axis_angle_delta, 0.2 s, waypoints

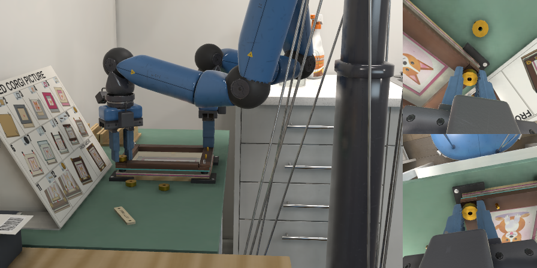R 258 -78 58, 0 0 -100, -1 100 0, 23. L 461 80 59, 0 0 -100, 84 54 0, 23. Base. Camera 177 1348 418, 7 -97 -23, -100 -7 0

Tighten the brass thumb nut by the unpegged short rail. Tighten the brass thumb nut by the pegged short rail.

right position: 0.0 0.0 0.0; rotation: 0.00 0.00 -1.00 26.0; gripper: 1.3
left position: 0.0 0.0 0.0; rotation: 0.00 0.00 -1.00 26.0; gripper: 1.3
base: 0.0 0.0 0.0
